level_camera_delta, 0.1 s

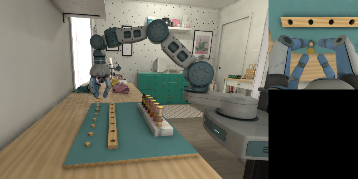R -174 173 733, 1 100 0, -59 0 -81, 38, tips 0 -29 158, 29 0 158, 0 29 157, -28 0 157. Base. Camera 282, 0 20 98, 100 -2 0

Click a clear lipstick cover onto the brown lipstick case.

R479514504500500501501t500500500i500500500m500501500r500500500 B500500500
